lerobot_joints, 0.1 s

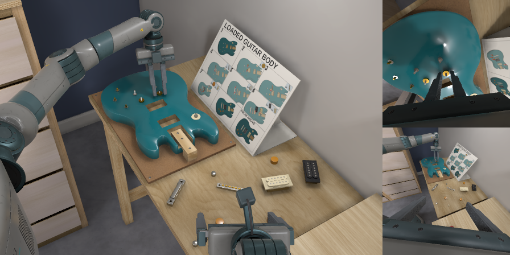R joints 75 37 -38 115 -79 86 -1, 551 -69 368, 14 73 -67, 98 -21 -3, 128. L joints 54 69 -38 53 -94 104 70, 528 711 75, 0 -31 -95, 100 0 0, 27. Torso joints 698. Base. Camera 355 -528 1101, 16 70 -70, 97 -24 -1
{"right_j1.pos": 75.2, "right_j2.pos": 37.3, "right_j3.pos": -37.9, "right_j4.pos": 114.9, "right_j5.pos": -79.3, "right_j6.pos": 85.7, "right_j7.pos": -1.2, "right_grip.pos": 100, "left_j1.pos": 54.4, "left_j2.pos": 68.8, "left_j3.pos": -37.6, "left_j4.pos": 53.2, "left_j5.pos": -93.9, "left_j6.pos": 103.6, "left_j7.pos": 70.3, "left_grip.pos": 21, "t1.pos": 697.9, "forward.pos": 0.0, "left.pos": 0.0, "turn_left.pos": 0.0}

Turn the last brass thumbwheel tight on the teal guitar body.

{"right_j1.pos": 75.2, "right_j2.pos": 37.3, "right_j3.pos": -37.9, "right_j4.pos": 114.9, "right_j5.pos": -79.2, "right_j6.pos": 85.7, "right_j7.pos": -1.2, "right_grip.pos": 100, "left_j1.pos": 51.8, "left_j2.pos": 71.5, "left_j3.pos": -38.7, "left_j4.pos": 63.2, "left_j5.pos": -97.1, "left_j6.pos": 99.9, "left_j7.pos": 76.7, "left_grip.pos": 21, "t1.pos": 697.9, "forward.pos": 0.0, "left.pos": 0.0, "turn_left.pos": 0.0}
